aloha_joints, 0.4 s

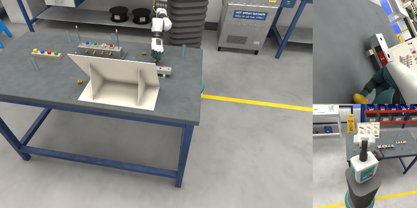R joints 20 11 78 3 -59 -14, 559 -345 871, 3 -26 -96, 99 14 0, 6, tips 15 32 124, 16 60 125, 6 45 63, -10 42 56, -22 42 51. Torso joints 448. Base. Camera 1728 -549 1663, -69 12 -71, 17 99 1
[0.353, 0.185, 1.353, 0.059, -1.028, -0.248, 0.06, 0.015, 0.032, 0.124, 0.016, 0.060, 0.125, 0.006, 0.045, 0.063, -0.010, 0.042, 0.056, -0.022, 0.042, 0.051, 0.448, 0.000, 0.000, 0.000]

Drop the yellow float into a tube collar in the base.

[0.339, 0.241, 1.365, 0.232, -1.020, -0.433, 0.00, 0.016, 0.043, 0.121, 0.017, 0.049, 0.122, 0.006, 0.045, 0.062, -0.010, 0.044, 0.055, -0.022, 0.042, 0.051, 0.448, 0.000, 0.000, 0.000]
